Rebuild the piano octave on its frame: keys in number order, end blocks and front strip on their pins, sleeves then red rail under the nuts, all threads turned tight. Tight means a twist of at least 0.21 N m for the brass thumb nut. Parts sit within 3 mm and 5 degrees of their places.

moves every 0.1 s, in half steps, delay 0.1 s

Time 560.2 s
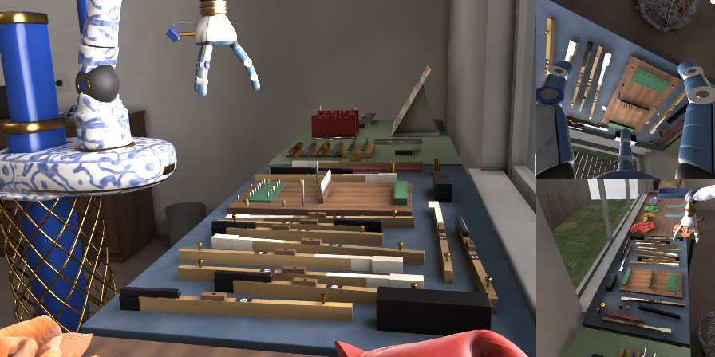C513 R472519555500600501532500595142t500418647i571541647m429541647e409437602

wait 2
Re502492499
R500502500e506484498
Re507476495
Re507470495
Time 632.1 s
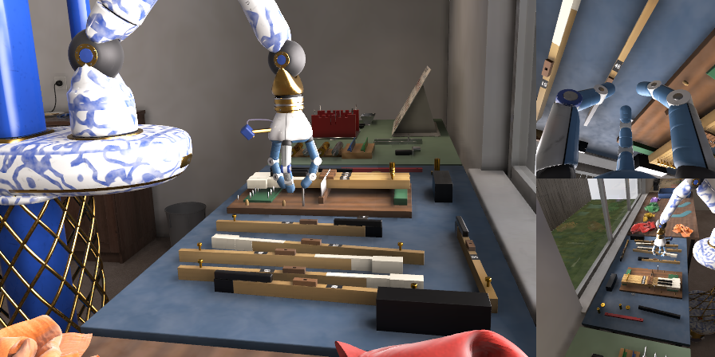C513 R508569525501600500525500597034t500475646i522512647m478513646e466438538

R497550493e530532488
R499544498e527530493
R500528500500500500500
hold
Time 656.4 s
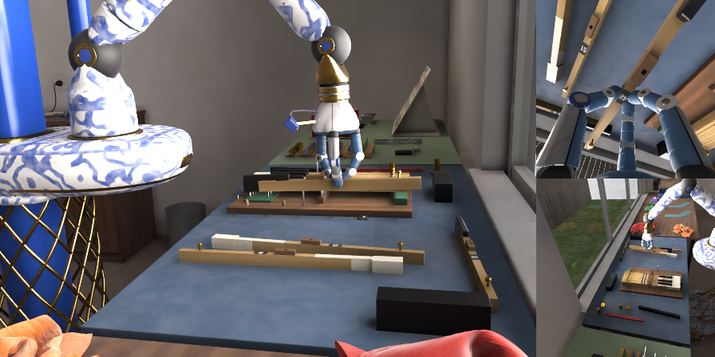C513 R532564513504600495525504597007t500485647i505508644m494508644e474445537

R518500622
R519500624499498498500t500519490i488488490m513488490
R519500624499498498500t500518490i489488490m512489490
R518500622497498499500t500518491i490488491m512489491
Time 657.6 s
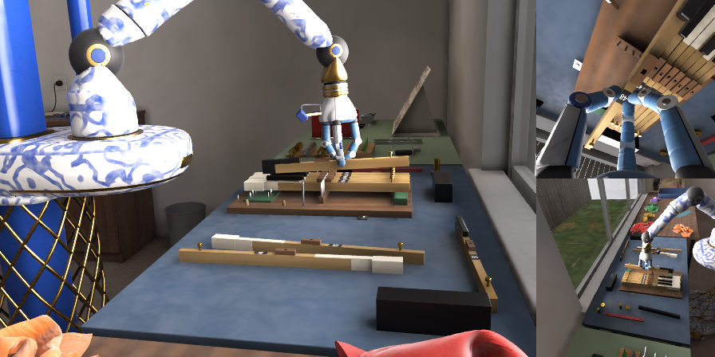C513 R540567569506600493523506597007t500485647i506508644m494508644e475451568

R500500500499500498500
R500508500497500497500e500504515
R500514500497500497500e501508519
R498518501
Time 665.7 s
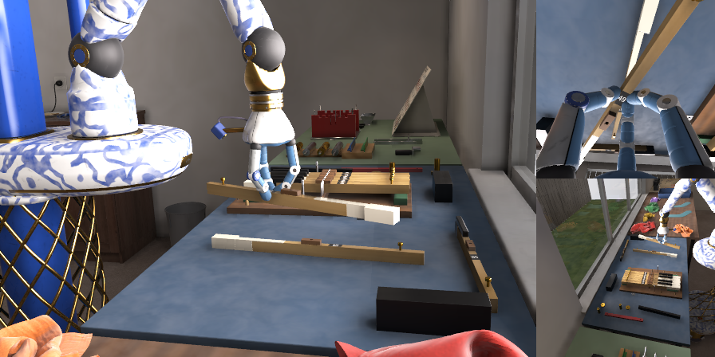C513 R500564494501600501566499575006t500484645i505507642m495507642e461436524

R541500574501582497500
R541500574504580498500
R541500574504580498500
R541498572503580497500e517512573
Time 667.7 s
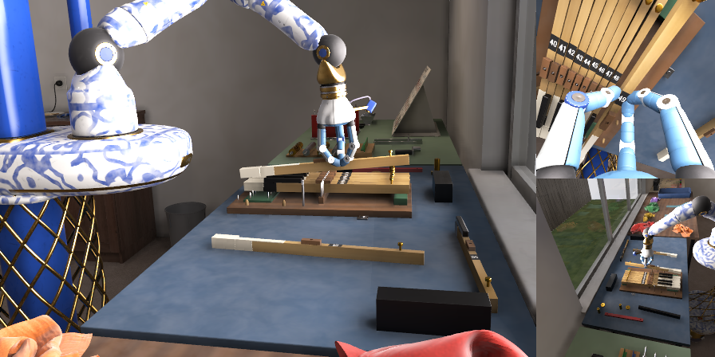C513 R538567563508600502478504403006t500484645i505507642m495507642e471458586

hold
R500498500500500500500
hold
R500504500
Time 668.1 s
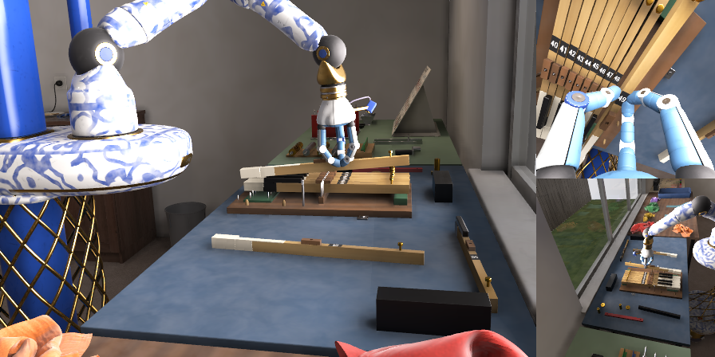C513 R538567564508600503478504403006t500484645i505507642m495507642e471458586

R500512500
R500518500
R498518501501500502500
R498516501
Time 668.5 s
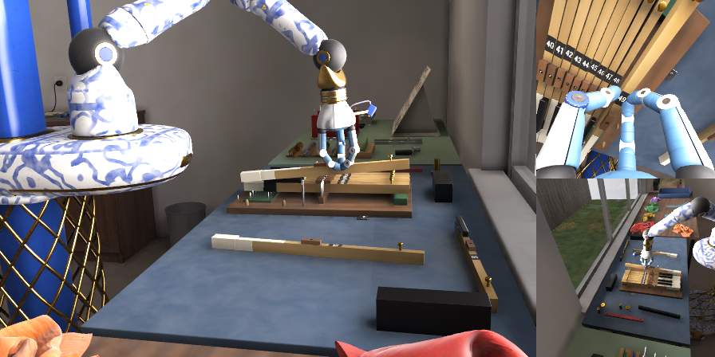C513 R538570564508600502478504403006t500484645i505507642m495507642e472459586

R500514500
R500514500
R500514500
R500516500501502502500
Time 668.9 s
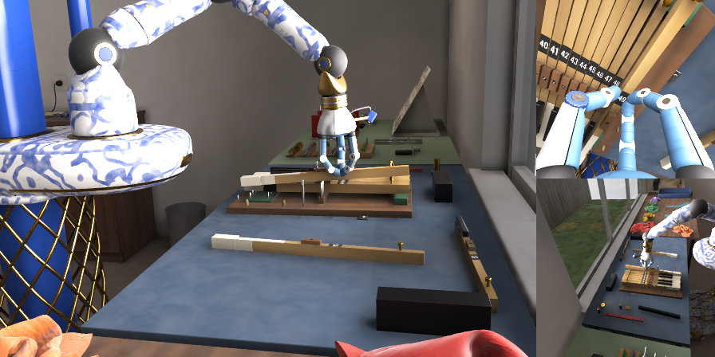C513 R538573564507600503478504403006t500484645i505507642m495507642e473461586

R502516499
R502516499499502503500
R499516498
R499512498501500502500
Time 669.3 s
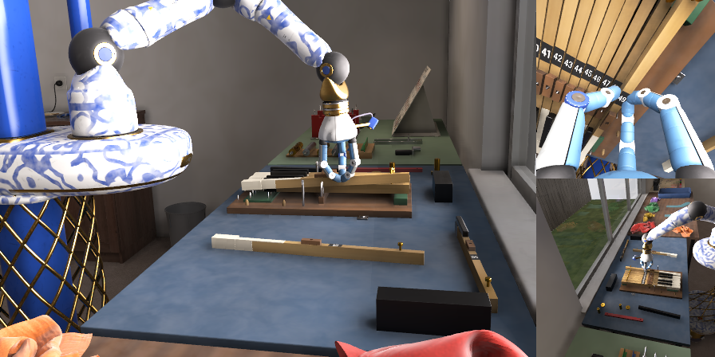C513 R538577564505600502476504403006t500484645i505507642m495507642e475464586

hold
R500500500
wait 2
R500496500t500513494i488491492m512491492
Rt500499500i499500500m501500500
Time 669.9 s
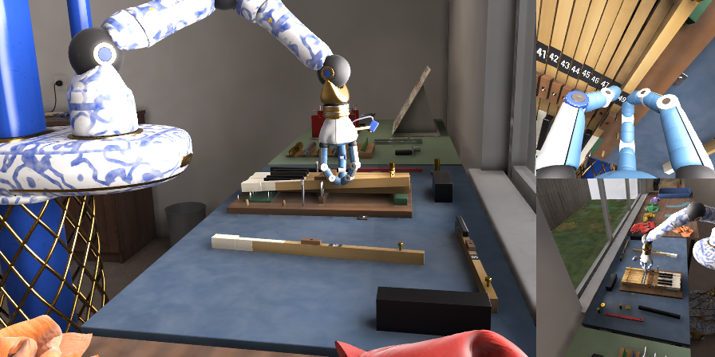C513 R538578563505600503476504403006t500484645i505507642m495507642e476465585

R500496500i501500500m499500500
R500496500t500499500i501501500m499501500
Rt500499499i501501499m499501499
Rt500498499i502501499m498501499
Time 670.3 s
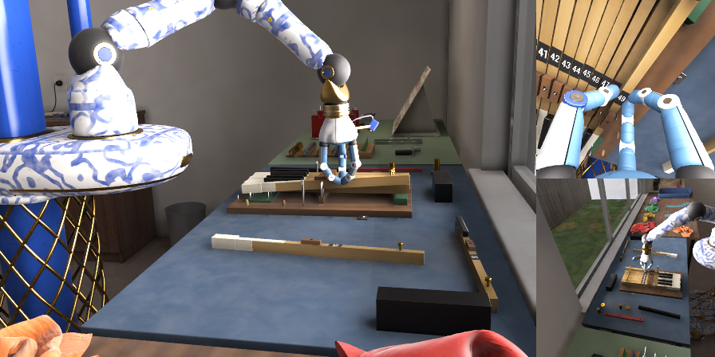C513 R538577563505600503476504403010t500482646i507508643m493508643e476465585

R500498500t500493499i509503501m491503501
Rt500494501i511504503m489504503
Rt500496501i511503503m489503503
Ri508502502
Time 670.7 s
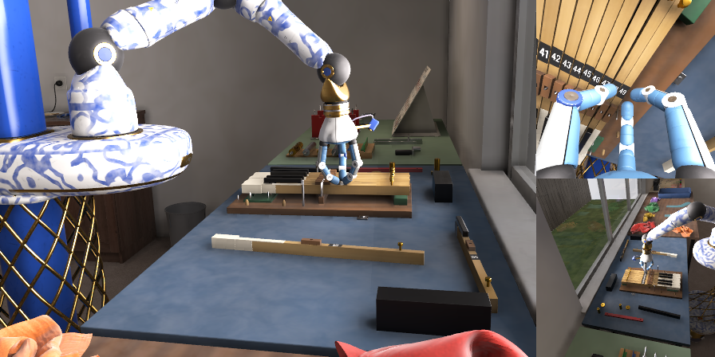C513 R538577564505600503476504403022t500476645i513510644m486510644e475465585

R499496498i505501501m496501501
R501484491500496500500i503501501
R502472478498488501500
R503470449498472501500m499500501
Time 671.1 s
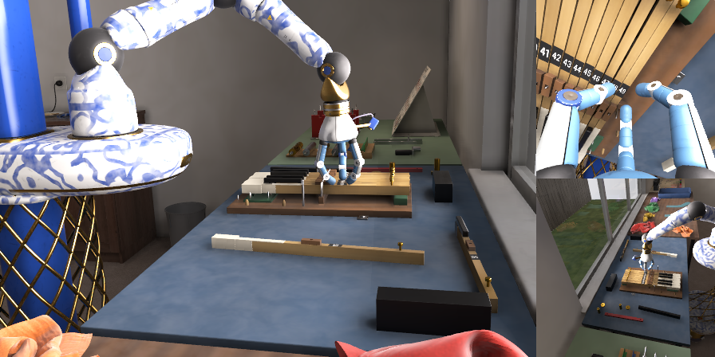C513 R539576563505600503477504403032t500475646i521512646m480512646e475464585

R506478420498456501500e517486452
R508488395496442502500
R509496381496436502500
R509498377496434502500
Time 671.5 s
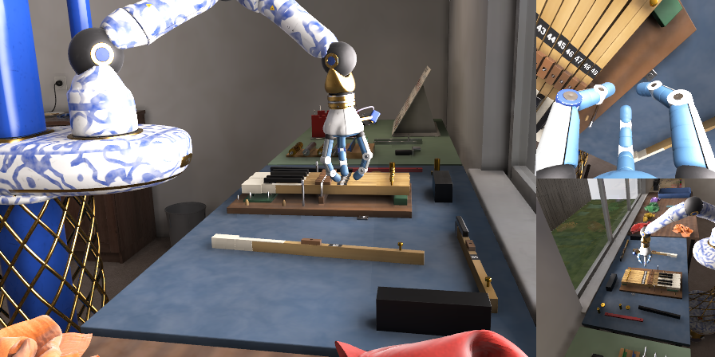C513 R540571548504600502507502400033t500475646i521513646m479512647e478461575

R509500377496432502500
R510500379496432502500
R509500377496432502500e520520414
R509500375496432502500e516524413
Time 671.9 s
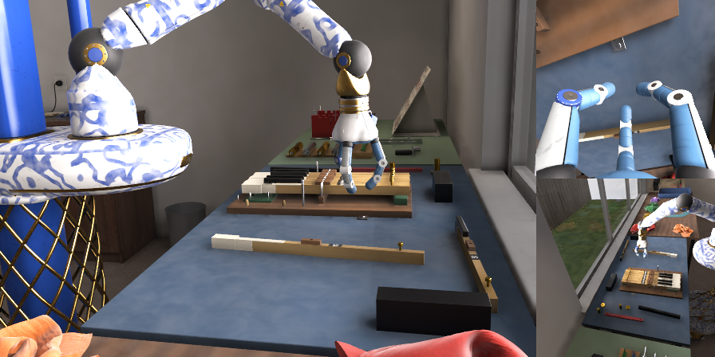C513 R542571522502600502553500415033t500475646i521513646m479512647e484462556

R509500377498432501500e513528410
R508500380498432501500
R511502385498436501500
R508512404498446501500
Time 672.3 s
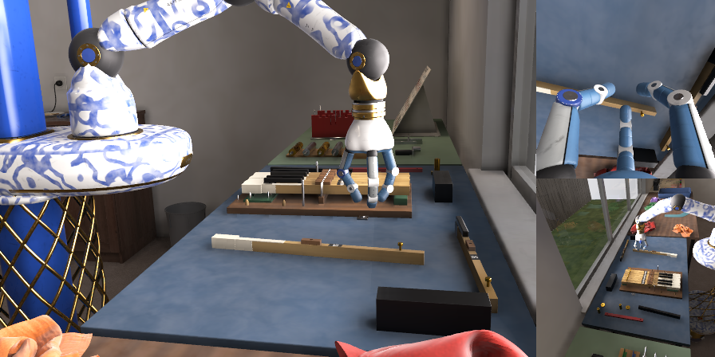C513 R545571496501600501587500451033t500475646i521513646m479512647e487468537

R506522426498458501500
R504530453498472501500
R503532475497484499500
R502522488
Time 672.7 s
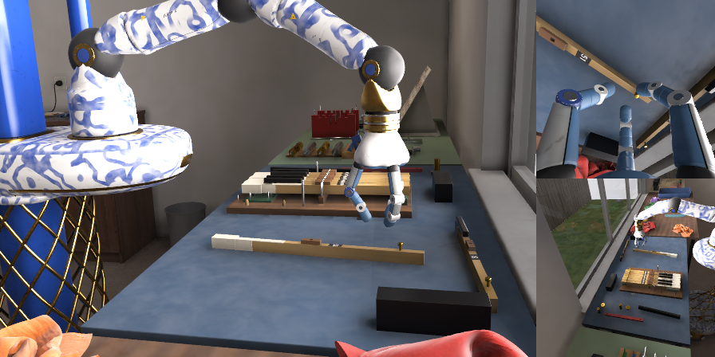C513 R546575480500600500598501481033t500475646i521513646m479512647e488477524

R501508497
hold
hold
hold
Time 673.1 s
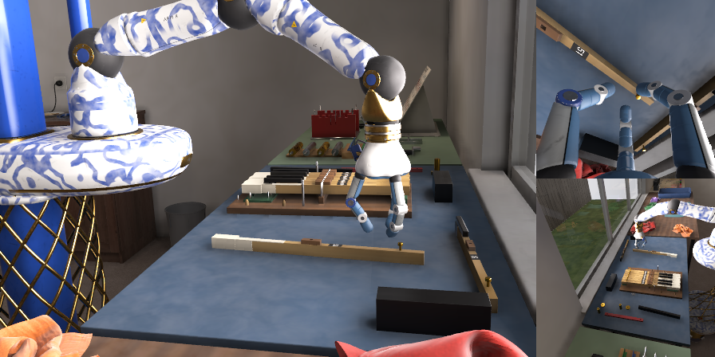C513 R546578478500600500599500483033t500475646i521513646m479512647e488479522

hold
B502500500
B507499500
B515497500
B523495500
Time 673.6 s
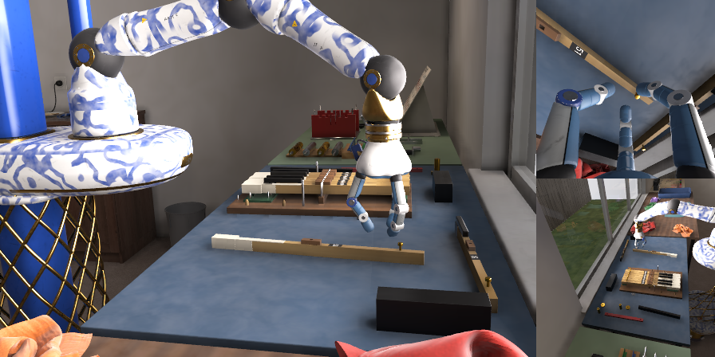C513 R547578478501600499599499483033t500475646i521513646m479512647e489479522

B529494500
B534493500
B537492499
B539492499
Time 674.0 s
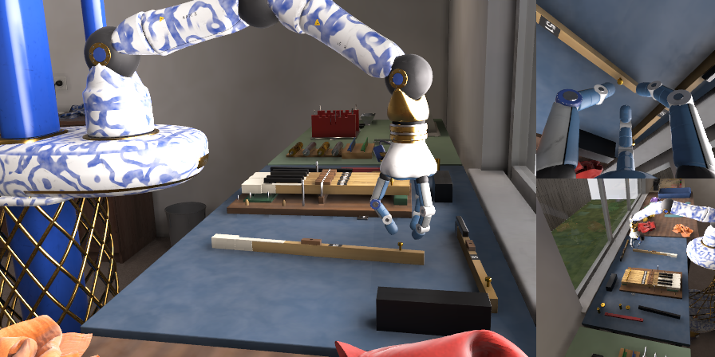C513 R558578473501600499599499483033t500475646i521513646m479512647e499479517

B539492500
B538492500
B534493500
B529494499
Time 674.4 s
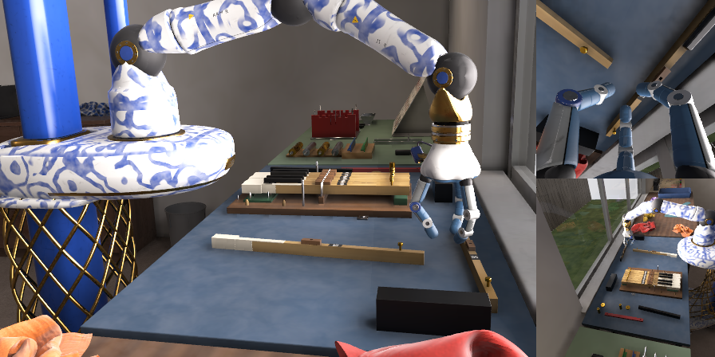C513 R573578466500600500599500483033t500475646i521513646m479512647e514479510

B523495500
B516497500
B508499500
hold
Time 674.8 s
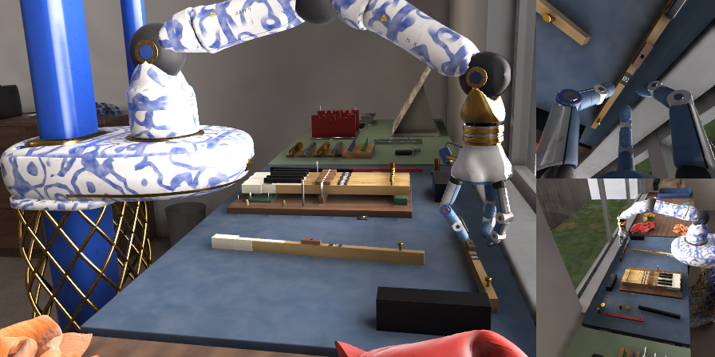C513 R582578461500600500599500483033t500475646i521513646m479512647e524479506

hold
hold
hold
R497516497503502501500
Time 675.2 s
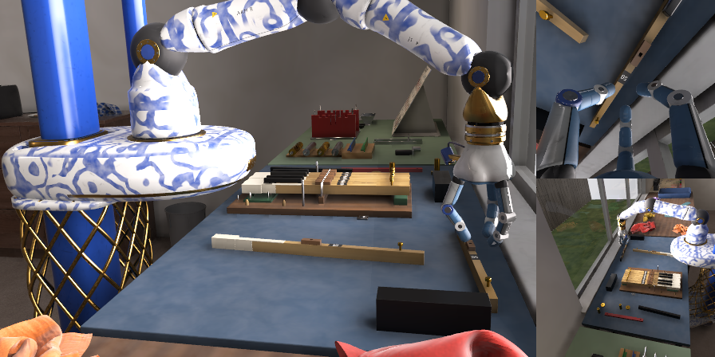C513 R583578461500600500599500483033t500475646i521513646m479512647e524479505

R493534494
R493542494
R497538497t500502500i499499500m503498500
R497532499t500508500i494496500m508496500
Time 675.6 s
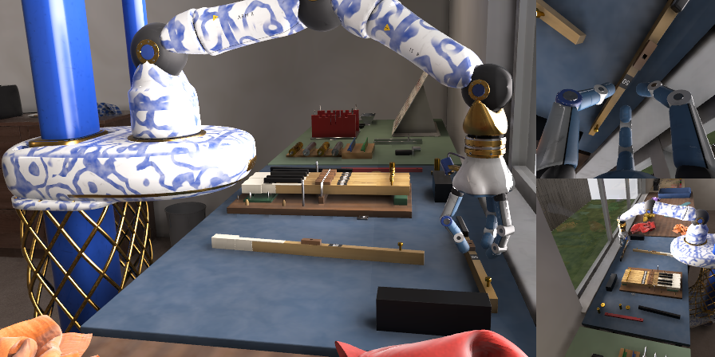C513 R582583460500600501598500482033t500475646i521513646m479512647e525483504

R499524498t500511500i491494500m511494500
R500514500t500510500i490494500m505497499
Rt500502500i496498500m505497499
Rt500498500i496497500m500499500
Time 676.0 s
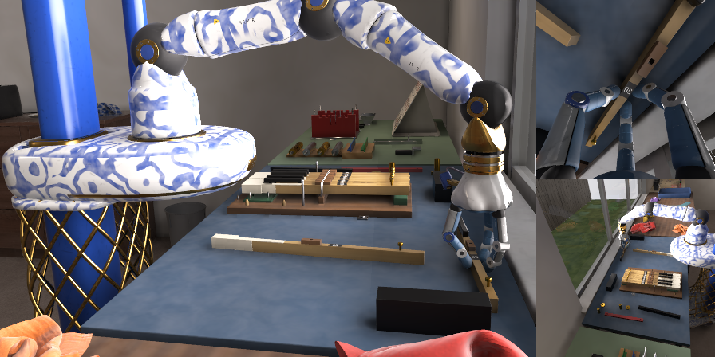C513 R582589460500600501598500482017t500483647i515509647m487509647e525486503

Rt500511495i489492493m514491493
Rt500521489i478486485m524485484
Rt500528483i473483477m529482476
Ri481484483m520483482
